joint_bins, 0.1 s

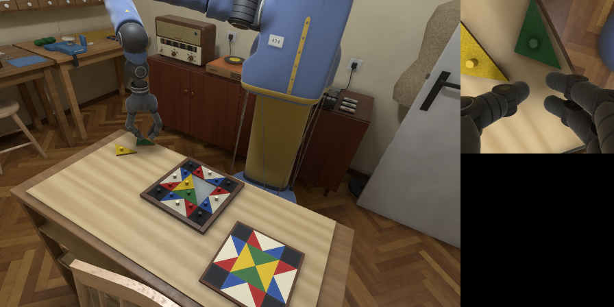R joints 114 62 -128 122 -70 0 5, 601 -410 82, 0 0 -100, -78 62 0, 17, tips 0 -20 177, 15 18 178, -15 19 178. Torso joints 687. Base. Camera 1279 177 663, -76 -25 -60, -38 92 9

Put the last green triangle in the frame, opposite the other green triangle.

127 134 127 128 127 126 103 28 128 128 128 128 128 128 128 128 128 130 128 128 128
